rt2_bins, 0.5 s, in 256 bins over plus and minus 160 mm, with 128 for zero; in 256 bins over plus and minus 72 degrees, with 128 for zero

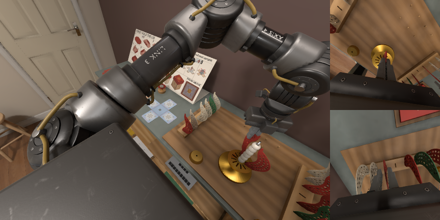R 579 -259 130, 0 0 -100, -100 4 0, 16. L 517 20 187, 0 0 -100, 47 -88 0, 1. Base. Camera 105 58 594, 48 50 -72, 72 -69 0

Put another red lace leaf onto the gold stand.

0 128 128 120 128 128 128 218 128 128 122 128 128 128 254 128 128 128
